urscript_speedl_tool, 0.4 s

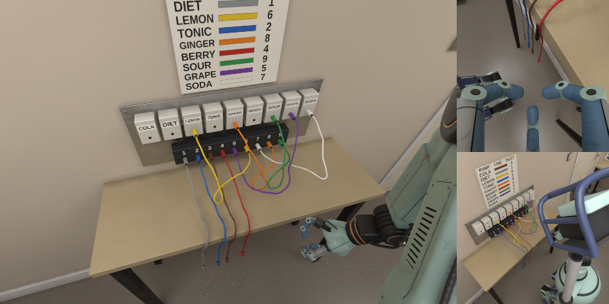R 238 660 275, -57 80 16, 57 25 78, 29, tips 0 -23 133, 20 12 133, -19 11 133. Base. Camera 1515, 0 69 72, 100 0 0

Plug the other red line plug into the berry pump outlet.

speedl(in_tool([-0.066, 0.021, 0.183, 0.31, 0.55, 1.15]), a=5)
rq_move(202)
set_thumb([0.000, 0.000, 0.000])
set_index([0.000, 0.000, 0.000])
set_middle([0.000, 0.000, 0.000])
set_base([0.000, 0.000, 0.000])
